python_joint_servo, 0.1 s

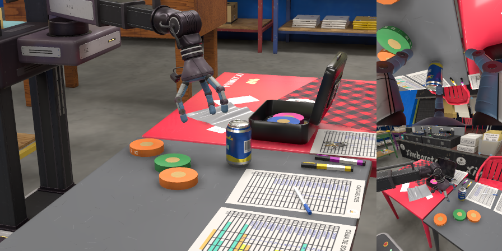R joints 32 124 124 1 -70 -69, 709 -405 845, 30 -18 -94, 78 61 13, 114, tips 0 -65 146, 56 32 147, -57 33 146. Torso joints 596. Camera 1248 -1956 1354, -34 89 -32, 94 35 -3
arm.servo_j([0.554, 0.124, 0.124, 0.009, -1.217, -1.199])
arm.gripper.move(0.114)
arm.move_thumb(0.000, -0.065, 0.146)
arm.move_index(0.056, 0.032, 0.147)
arm.move_middle(-0.057, 0.033, 0.146)
torso.move(0.596)

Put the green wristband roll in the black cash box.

arm.servo_j([0.630, 0.137, 0.137, -0.001, -1.282, -1.316])
arm.gripper.move(0.115)
arm.move_index(0.057, 0.032, 0.147)
arm.move_middle(-0.056, 0.033, 0.146)
